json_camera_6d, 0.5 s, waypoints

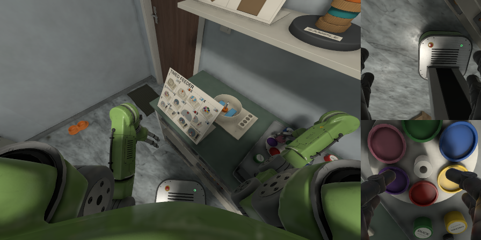R 600 143 673, -1 53 85, 35 80 -50, 63, tips 18 -39 147, 18 39 147, -18 66 147, -18 -66 146. L -195 118 636, 0 53 85, 100 5 -3, 126, tips 18 74 147, 18 -74 147, -18 -74 147, -18 74 147. Base. Camera 731, 0 -53 -85
{"right": {"position": [0.600, 0.143, 0.673], "rotation": [0.937, -0.293, 0.189, 0.349, 0.795, -0.496], "gripper": 0.063, "thumb": [0.018, -0.039, 0.147], "index": [0.018, 0.039, 0.147], "middle": [-0.018, 0.066, 0.147], "ring": [-0.018, -0.066, 0.146]}, "left": {"position": [-0.195, 0.118, 0.636], "rotation": [0.058, -0.846, 0.529, 0.998, 0.050, -0.030], "gripper": 0.126, "thumb": [0.018, 0.074, 0.147], "index": [0.018, -0.074, 0.147], "middle": [-0.018, -0.074, 0.147], "ring": [-0.018, 0.074, 0.147]}, "base": [0.000, 0.000, 0.000]}

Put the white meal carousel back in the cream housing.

{"right": {"position": [0.601, 0.150, 0.679], "rotation": [0.935, -0.301, 0.185, 0.354, 0.794, -0.495], "gripper": 0.065, "thumb": [0.018, -0.045, 0.147], "index": [0.018, 0.034, 0.147], "middle": [-0.018, 0.061, 0.147], "ring": [-0.018, -0.059, 0.147]}, "left": {"position": [-0.195, 0.118, 0.636], "rotation": [0.058, -0.846, 0.529, 0.998, 0.049, -0.031], "gripper": 0.126, "thumb": [0.018, 0.074, 0.147], "index": [0.018, -0.074, 0.147], "middle": [-0.018, -0.074, 0.147], "ring": [-0.018, 0.074, 0.147]}, "base": [0.000, 0.000, 0.000]}
